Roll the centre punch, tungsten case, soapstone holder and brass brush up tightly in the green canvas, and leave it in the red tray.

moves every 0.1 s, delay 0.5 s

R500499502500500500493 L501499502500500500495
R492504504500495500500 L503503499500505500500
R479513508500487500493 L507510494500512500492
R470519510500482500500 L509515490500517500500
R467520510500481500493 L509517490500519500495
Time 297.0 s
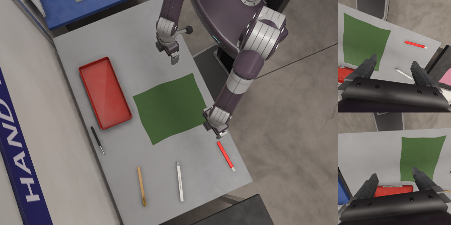C577 R494803384500600501553501415094e512694427 L538806307500600499553500415094e559696347

R467520511500481501500 L510517490499519500500
R467520512499480501493 L511516491499519500496
R468519512499480501500 L511515491499519500500
R467519511500480501493 L510516490500519500495
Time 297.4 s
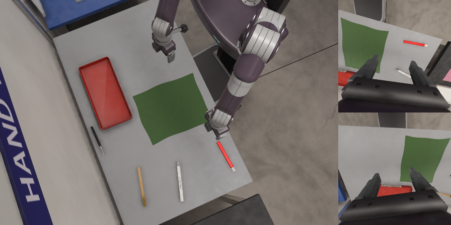C577 R488806386501600501563500422080e510696426 L540809305500600500543500410085e559697345

R467520511500480501500 L510517490500519500500
R467520511500480501493 L510516490499518500495
R467520511500481501500 L510516490499518500500
R467520512500481502493 L510516490499519500496
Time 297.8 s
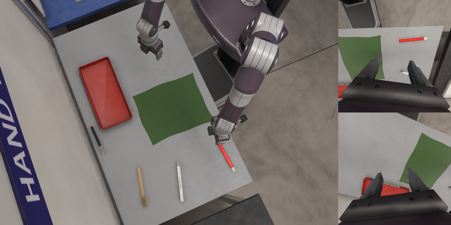C577 R476814389501600501580500440066e500701424 L543815301500600500520500402076e559702338

R467520512499480502500 L510516490499519500500
R467519511499480501493 L511516491500519500495
R466519511500480501500 L511516490500519500500
R467520511500480501493 L510516490499519500495
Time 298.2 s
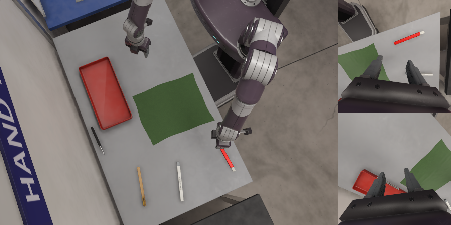C577 R463822393501600501594499465052e490708423 L548823296500600500493500400066e560707332

R467520511500480501500 L510516490499518500500
R467520511500481501493 L510516490499518500495
R467520511500481501500 L510516490500519500500
R467519511499480501500 L510516491500519500496
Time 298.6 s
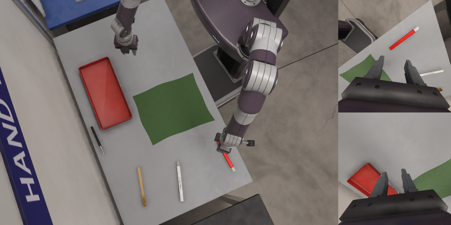C577 R448832398501600500600499496038e480717424 L552831291500600500463500407057e562713326

R475514509499485501500 L510516490499519500500
R488506505 L510516490499519500495
R498501502500498501500 L509517492499518500500
L509519493499517500500
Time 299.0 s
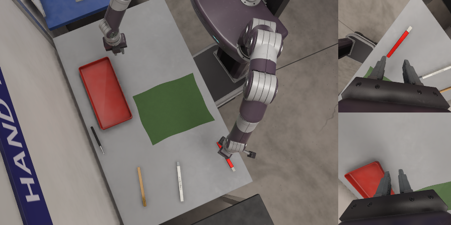C577 R434841402501600500597499524024e470727425 L556838286500600500439500421047e564720321

L507524494500513500500
L504530496
L502525499
L501512500
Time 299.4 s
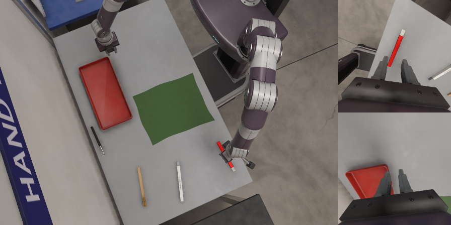C577 R426846404501600500592499540024e464735427 L560845281500600500419500441038e566727316

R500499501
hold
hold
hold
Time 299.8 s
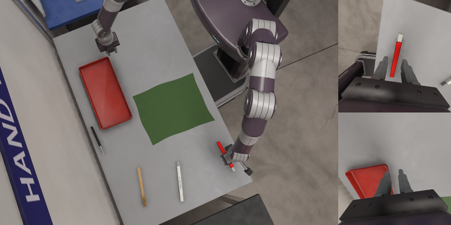C577 R426846404500600500592500540024e465735427 L563855279500600501412501453038e568737312

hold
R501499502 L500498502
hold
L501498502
